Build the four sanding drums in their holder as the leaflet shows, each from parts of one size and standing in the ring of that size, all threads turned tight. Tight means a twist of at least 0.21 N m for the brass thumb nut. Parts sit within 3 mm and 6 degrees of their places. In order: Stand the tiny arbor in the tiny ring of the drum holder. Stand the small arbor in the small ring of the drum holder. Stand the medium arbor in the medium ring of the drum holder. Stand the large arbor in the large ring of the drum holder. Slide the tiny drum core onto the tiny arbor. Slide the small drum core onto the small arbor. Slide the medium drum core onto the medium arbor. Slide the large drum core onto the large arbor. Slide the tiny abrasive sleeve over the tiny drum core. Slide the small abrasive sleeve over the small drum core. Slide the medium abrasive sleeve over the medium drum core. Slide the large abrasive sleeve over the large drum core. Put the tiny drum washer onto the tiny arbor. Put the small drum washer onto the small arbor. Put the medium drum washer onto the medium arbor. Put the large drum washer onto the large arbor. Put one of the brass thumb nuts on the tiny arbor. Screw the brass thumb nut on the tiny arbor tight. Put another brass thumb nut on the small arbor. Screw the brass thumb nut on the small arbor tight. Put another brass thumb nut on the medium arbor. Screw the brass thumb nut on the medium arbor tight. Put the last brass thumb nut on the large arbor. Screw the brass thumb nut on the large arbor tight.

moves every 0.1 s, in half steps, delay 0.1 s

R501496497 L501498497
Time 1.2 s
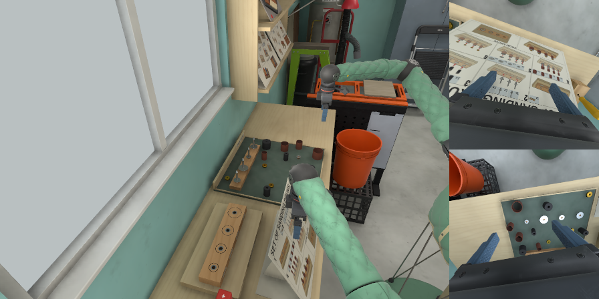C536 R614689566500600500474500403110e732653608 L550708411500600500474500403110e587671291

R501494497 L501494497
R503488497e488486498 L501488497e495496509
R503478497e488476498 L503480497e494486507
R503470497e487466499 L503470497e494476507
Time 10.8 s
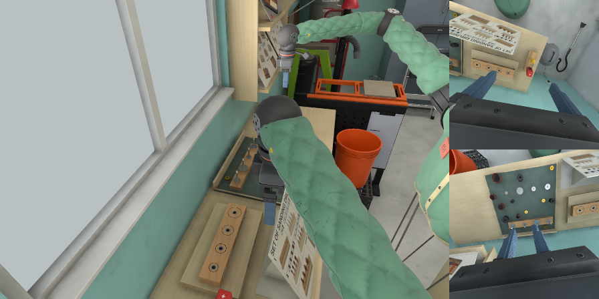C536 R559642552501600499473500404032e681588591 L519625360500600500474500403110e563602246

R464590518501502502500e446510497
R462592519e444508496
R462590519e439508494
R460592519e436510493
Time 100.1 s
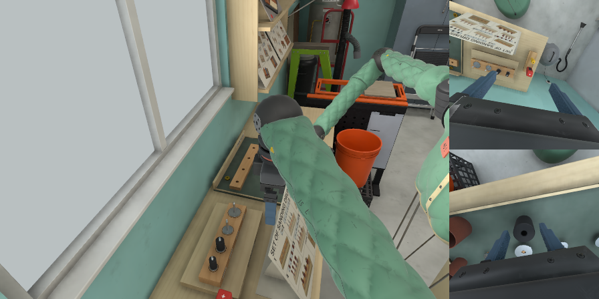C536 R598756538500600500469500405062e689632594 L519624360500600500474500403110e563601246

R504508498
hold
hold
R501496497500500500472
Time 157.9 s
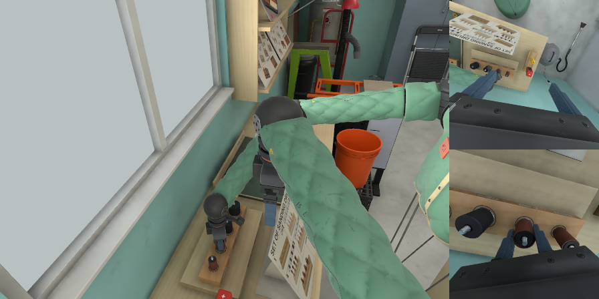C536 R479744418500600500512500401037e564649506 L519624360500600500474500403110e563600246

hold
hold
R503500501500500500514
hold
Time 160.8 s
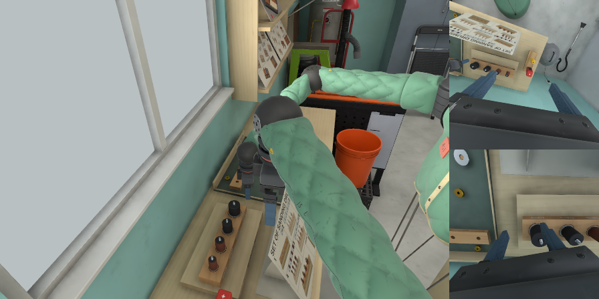C536 R512726474499600500491500400066e599634560 L519624360500600500474500403110e563600246

R554498594500510500500
R556502593500510500500
R555506596501510497500e567496543
R554508594501510497500e565492539
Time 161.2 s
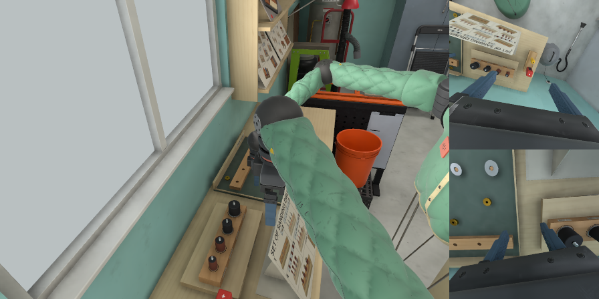C536 R524727494499600500483499401066e616633573 L519624360500600500474500403110e563600245

R551508593500510500500
R552510595500512500500
R551514598500512500500
R548516595500510500500
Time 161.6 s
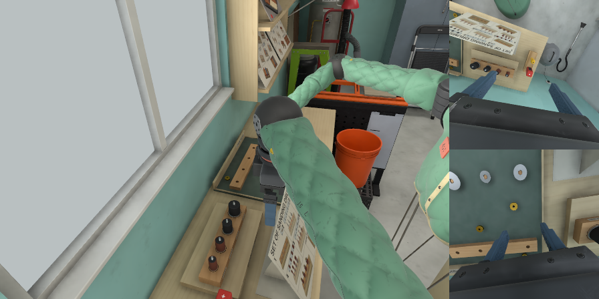C536 R534729512499600500476500403066e634631583 L519625360500600500474500403110e563601246

R548518595500510500500e559502520
R548520595500510500500e555500517
R546520596500510500500e555502516
R544520592502510499500e549502513
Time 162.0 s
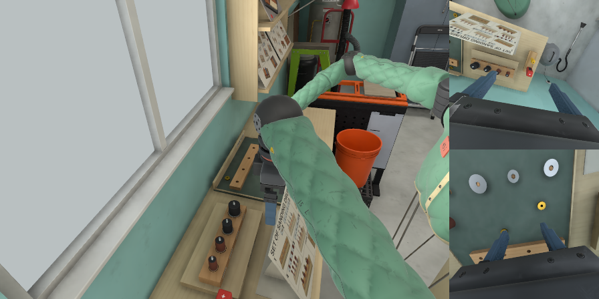C536 R546734536499600499467499405066e651631589 L519624360500600500474500403110e563600246

R548520595502510499500e546502511
R545520594500510500500e545502509
R545520594500510500500
R547520593500510500500
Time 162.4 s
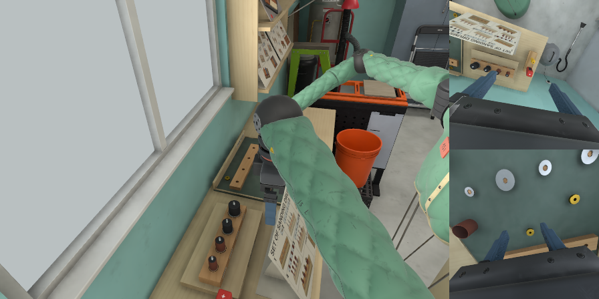C536 R554738554500600500461500408066e665631592 L519624360500600500474500403110e563601246

R547520593500510500500
R544518592503512501500
R545520588503512501500
R541516578500510500500
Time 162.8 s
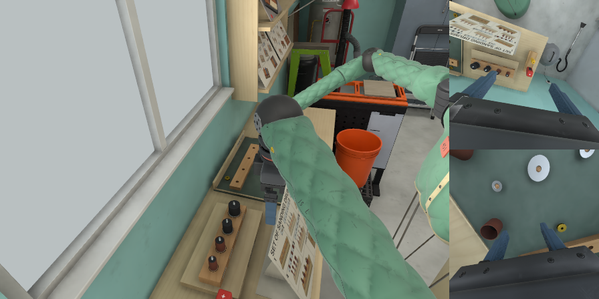C536 R565744578500600500453500412066e678631594 L519624360500600500474500403110e563601246

R533512566500508500500e509498500
R527510552500508500500
R519506538502506499500
R513502525502504499500
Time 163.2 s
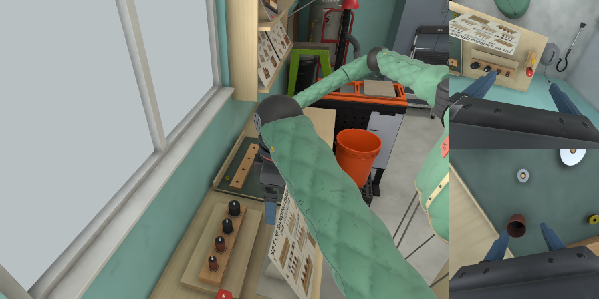C536 R572748593500600499447499415066e683630594 L519624360500600500474500403110e563600246

R507498510
hold
hold
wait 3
R501496493
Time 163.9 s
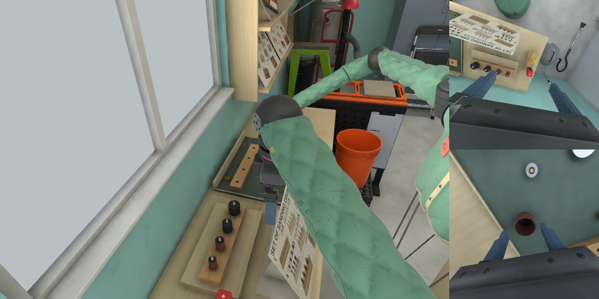C536 R574749597500600500445500416066e685630594 L519624360500600500474500403110e563600246

hold
hold
hold
R501508497
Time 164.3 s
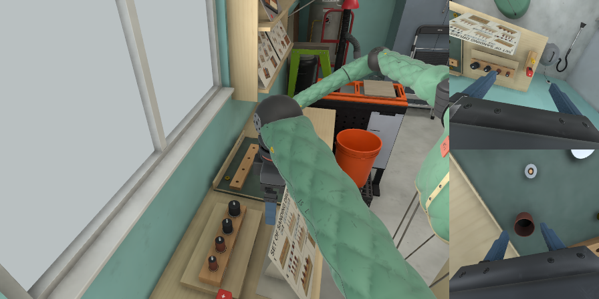C536 R574749596500600500445500416066e684630594 L519624360500600500474500403110e563600246

R501522497
R501534497500502500500
R499536498
R501530497
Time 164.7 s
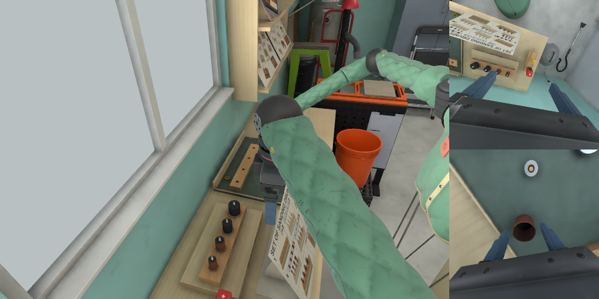C536 R574755596500600500445500417066e682632594 L519624360500600500474500403110e563600246

R502518499
R504508498
hold
hold
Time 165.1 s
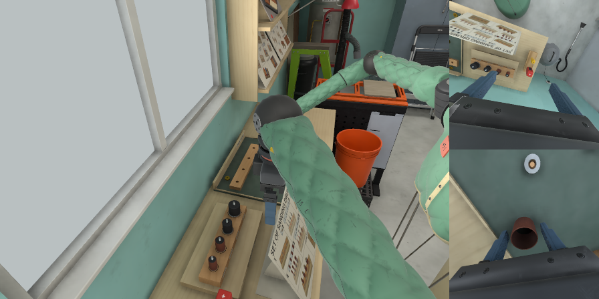C536 R574760596500600500445500417066e680634594 L519624360500600500474500403110e563600246

R501494497501500502475
hold
hold
hold
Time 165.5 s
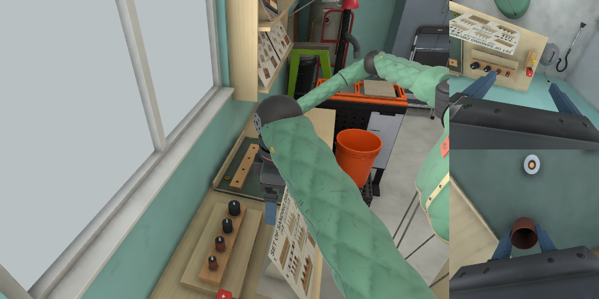C536 R574759596499600500445500417046e681634594 L519624360500600500474500403110e563600246

hold
R502498499500500500494
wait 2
R502490499
R500480496
R495468483500498500500
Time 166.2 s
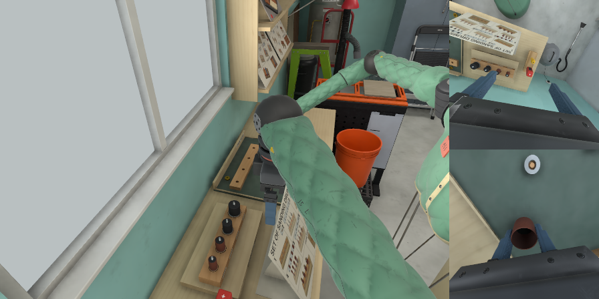C536 R574758596499600500445500417045e681634594 L519624360500600500474500403110e563600246

R487462464500496500500
R475458441500492500500e467492499
R463456420500490500500
R459458411502490499500
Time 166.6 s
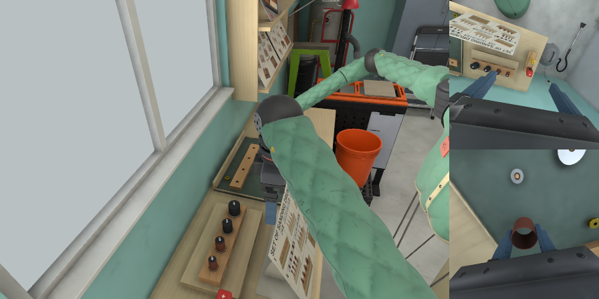C536 R569751587499600500448499414045e680632594 L519624360500600500474500403110e563601245

R459462406500488500500
R459466406500486500500
R459466406500488500500
R460466408500488500500e432498490
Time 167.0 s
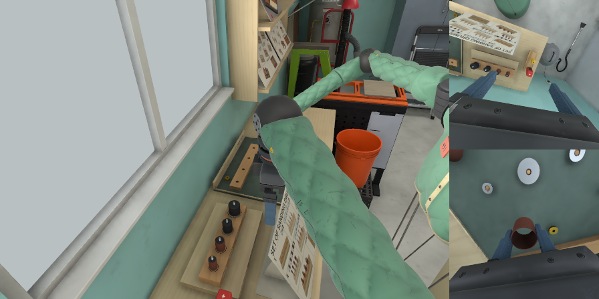C536 R560743567500600501457500410045e672631593 L519624360500600500474500403110e563601246

R459466406500488500500
R459466406500488500500
R460468404497488499500
R459468406498488501500
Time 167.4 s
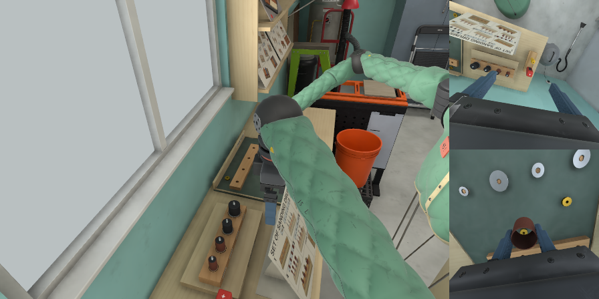C536 R551737547500600500465500406045e660631591 L519624360500600500474500403110e563601246

R460468408500488500500e421500478
R460466408500486500500e415496474
R458466409500488500500e416498471
R459468406500488500500e414500468
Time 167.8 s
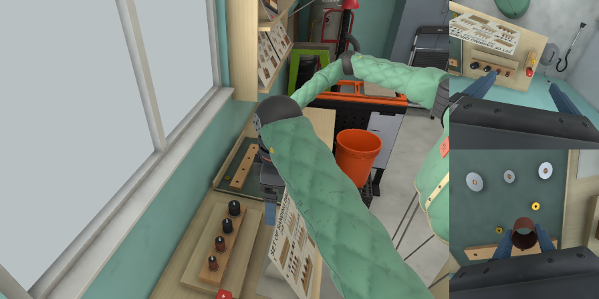C536 R541730526500600500474500403045e646630587 L519625360500600500474500403110e563601246

R458468407500488500500
R457470405498486501500
R456472408498486501500
R454476409500488500500
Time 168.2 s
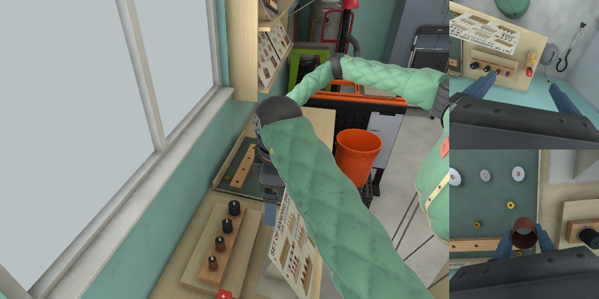C536 R531724506500600500484500401045e629630581 L519624360500600500474500403110e563601246

R451480408500488500500e406500445
R449482413501488502500
R446484410499488503500
R445488415498488501500
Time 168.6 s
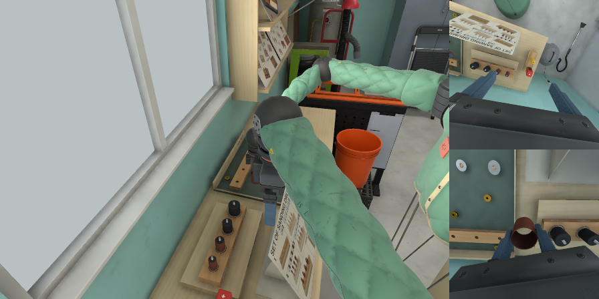C536 R520720486500600500493500400045e611629570 L519625360500600500474500403110e563601246

R445490415500488500500
R444494417501488502500
R443496418501488502500e419508419
R440498417498488501500e422508416
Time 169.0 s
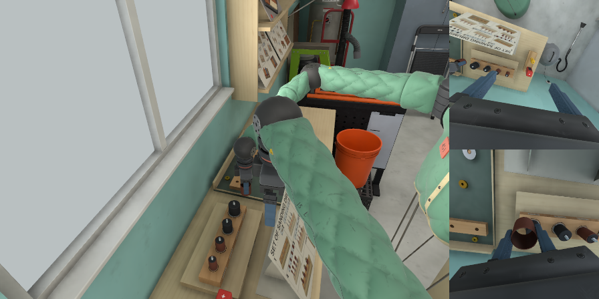C536 R506719467500600500502500400045e595631557 L519625360500600500474500403110e563600246

R441500419498488501500
R444504422501486502500
R449506428501486502500
R460510443499490503500
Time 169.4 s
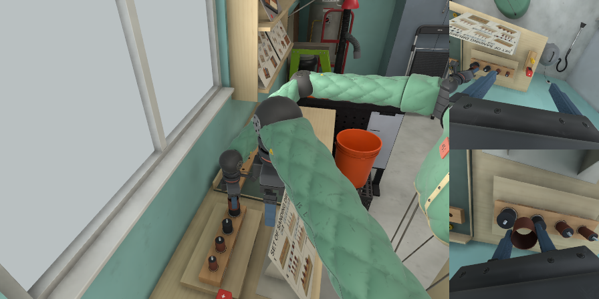C536 R493720449500600500512500401045e580632540 L519625360500600500474500403110e563600246

R471516458499492503500
R482518473500492500500
R494516485500494500500
R500508496
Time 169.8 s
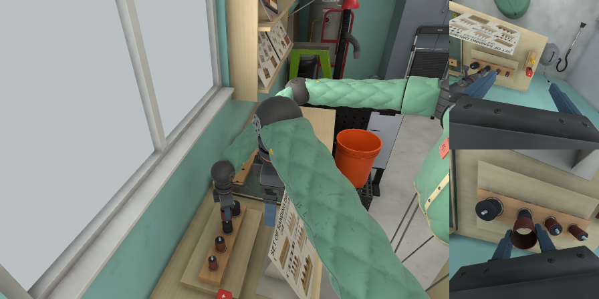C536 R487724440500600500519500402045e573635529 L519625360500600500474500403110e563600246

R503500501
hold
hold
hold
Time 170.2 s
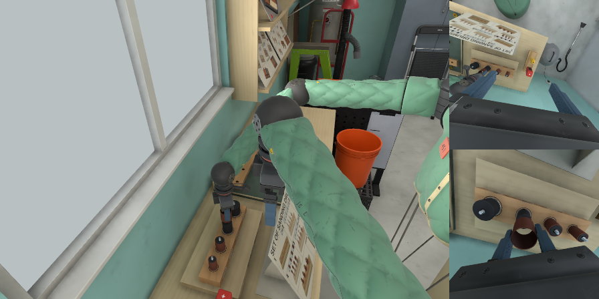C536 R486725440499600500519500402045e573636528 L519624360500600500474500403110e563600246

hold
R503498503
R504498505
hold
hold
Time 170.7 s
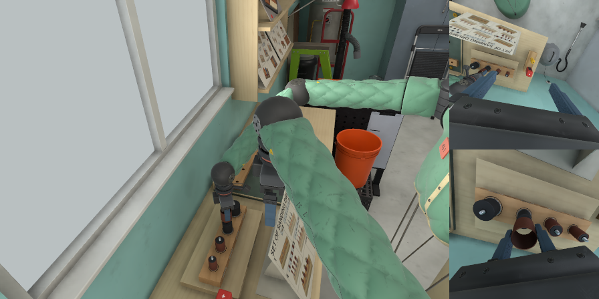C536 R487725440500600500519500402045e573636528 L519625360500600500474500403110e563600246

hold
hold
R503500501
R503504501
R503508501
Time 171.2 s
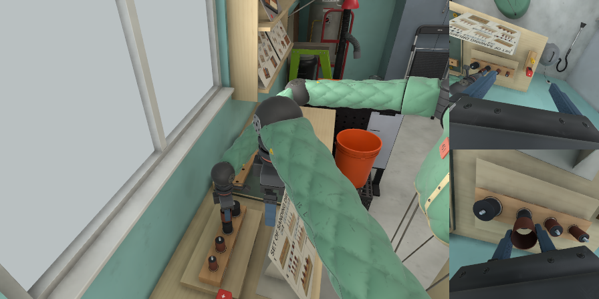C536 R487726440500600500519500402045e573636528 L519624360500600500474500403110e563600246

R503508501
R503508503
R503508503
R503508501
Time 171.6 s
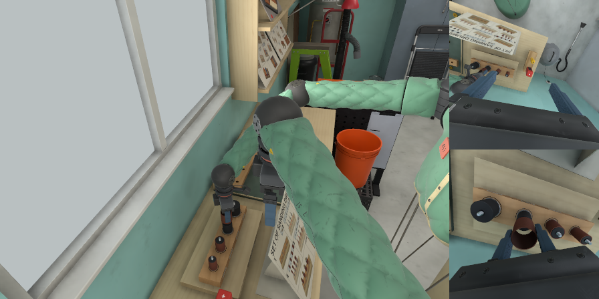C536 R487728440500600500519500402045e573637528 L519625360500600500474500403110e563600246

R503508501
R503508501500512500500
R503506501500528500500
R503504501500536500500
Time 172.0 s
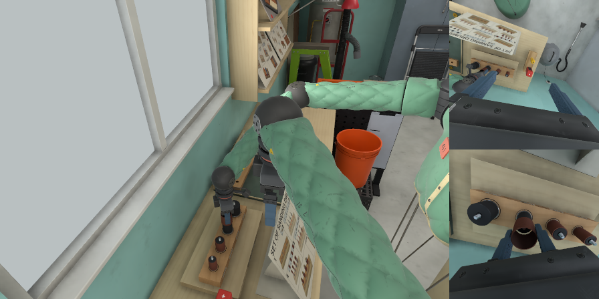C536 R487731440500600500513500401045e573639527 L519625360500600500474500403110e563600246

R503502501501538502500
R503502501501538502500
R503502501500536500500
R503502503500536500500
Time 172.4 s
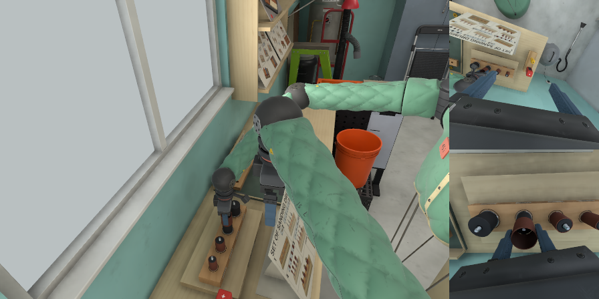C536 R487732440499600500484500401045e573640527 L519624360500600500474500403110e563600246

R503502503500534500500
R503506501498530501500
R503508501500526500500
R503508501500524500500
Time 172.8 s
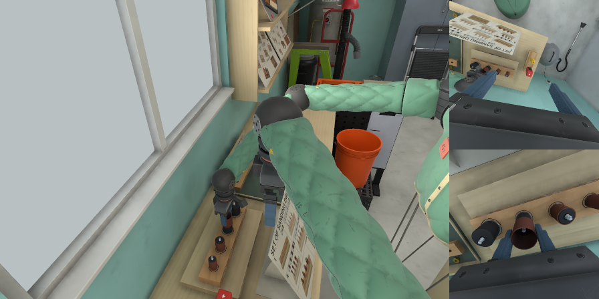C536 R487733440500600500460500408045e573642527 L519625360500600500474500403110e563600246

R503508501500522500500
R503508501500522500500
R503508501501522502500
R503508503501522502500
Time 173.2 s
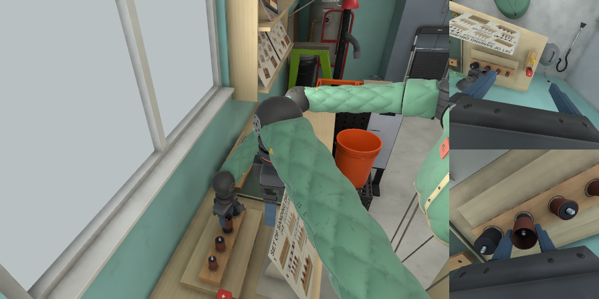C536 R486736440500600501445500416045e573644526 L519625360500600500474500403110e563600246

R503508503498522501500
R503508501498524501500
R503510501500522500500
R503510501500522500500
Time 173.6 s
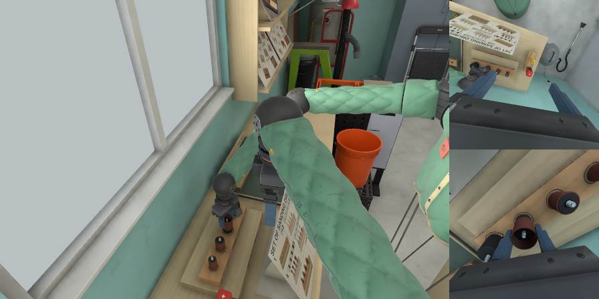C536 R487738440499600500431500427045e573646526 L519624360500600500474500403110e563600246

R503508501500522500500
R503506501500522500500e492510482
R503506501500522500500
R503508501500524500500
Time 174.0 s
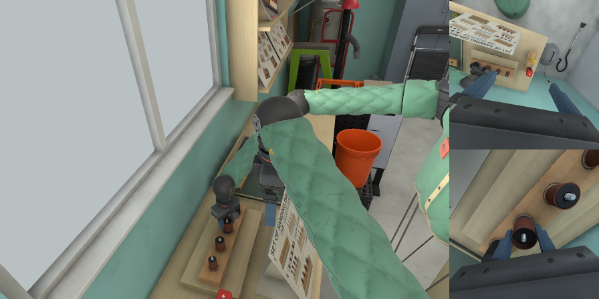C536 R486741440500600500420500440045e573647525 L519625360500600500474500403110e563600246

R504508500500524500500
R503508501500520500500
R503508503500518500500
R503506501501514502500
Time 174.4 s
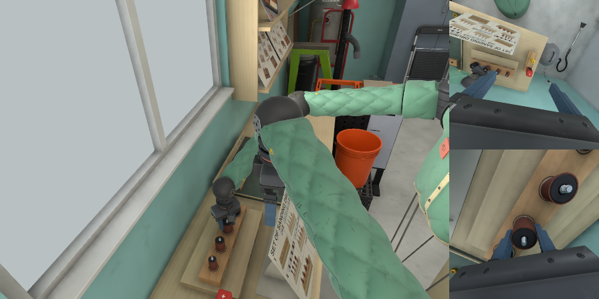C536 R487743440500600501411500454045e573649525 L519624360500600500474500403110e563600246

R503502501501508502500
hold
hold
R503498501
hold
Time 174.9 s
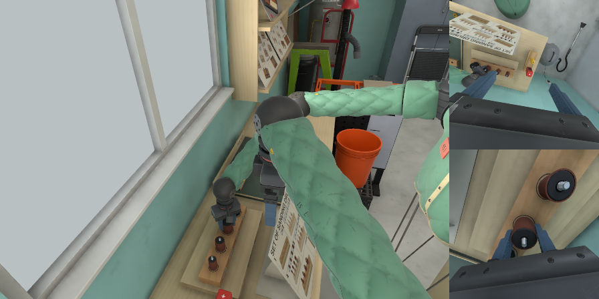C536 R487744440500600501409500459045e573649525 L519624360500600500474500403110e563600246

hold
hold
R503496501
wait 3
R503496501500500500514
hold
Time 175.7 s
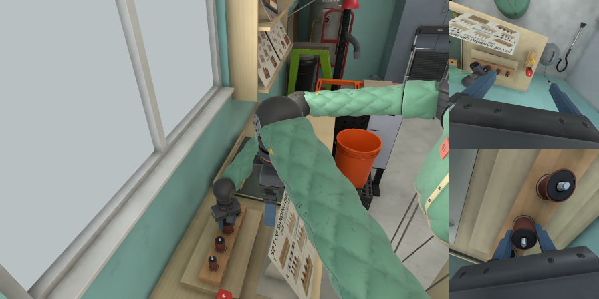C536 R486744440500600501409500459045e573649525 L519625360500600500474500403110e563600246

hold
hold
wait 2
R505484502
R505466502
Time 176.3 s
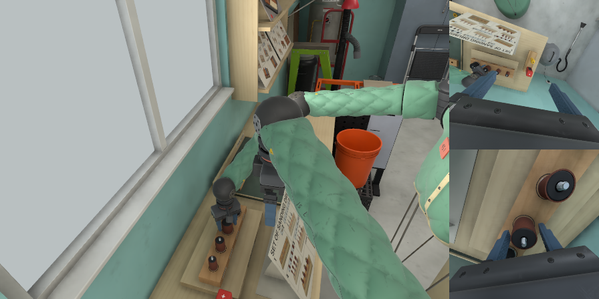C536 R486744440500600501409500459059e573649525 L519625360500600500474500403110e563600246

R503442501
R504428505
R517438523500498500500
R534458544499494498517
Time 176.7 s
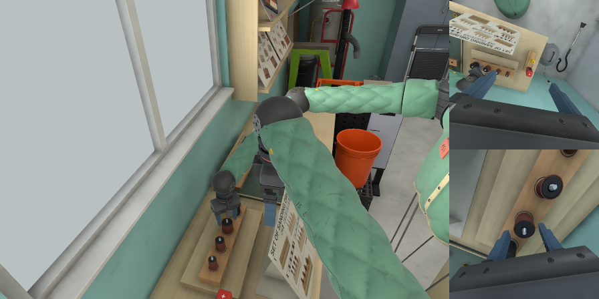C536 R487735440499600501409500459059e574644527 L519625360500600500474500403110e563600246

R550476565497492499500
R559486581498490501500
R566492587500488500500
R565494585500488500500
